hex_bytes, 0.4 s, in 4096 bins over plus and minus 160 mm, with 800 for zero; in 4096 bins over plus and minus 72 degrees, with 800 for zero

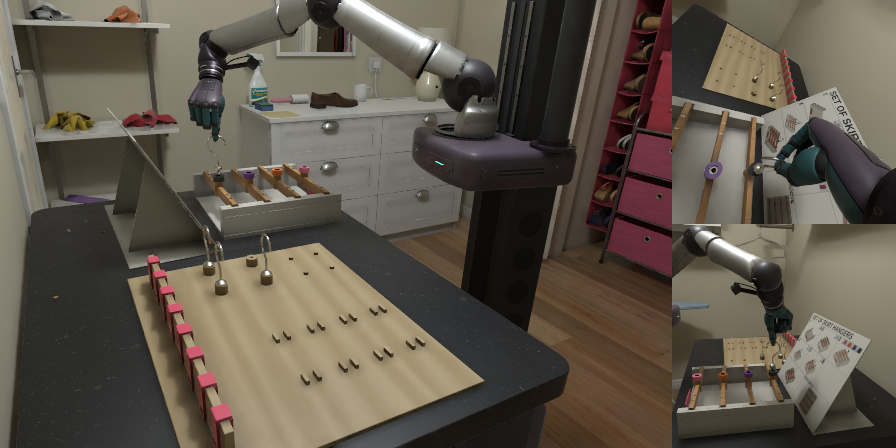R -293 267 1224, 0 100 -1, 0 -1 -100, 0, tips 15 40 124, 17 52 125, 6 44 69, -9 37 63, -20 39 55. Base. Camera 1223, 1 37 93, 100 -3 0

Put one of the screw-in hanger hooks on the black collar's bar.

7FA7FD856800800800FF2800800800800800800800800800800800800800800800800800800
